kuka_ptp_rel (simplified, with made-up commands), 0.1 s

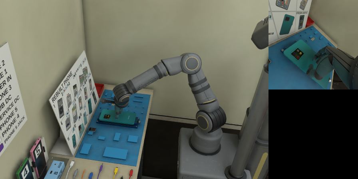R joints 46 31 63 104 121 -75 -50, 488 -38 47, 12 16 -98, 2 -99 -16, 6, tips 14 26 90, 15 53 92, 5 37 63. Torso joints 417. Base. Camera 265 979 928, 12 -81 -57, -99 -16 3

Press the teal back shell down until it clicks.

PTP_REL {A1 0.06, A2 -0.08, A3 -0.06, A4 0.61, A5 -0.46, A6 0.53, A7 0.12}
GRIP(6.3)
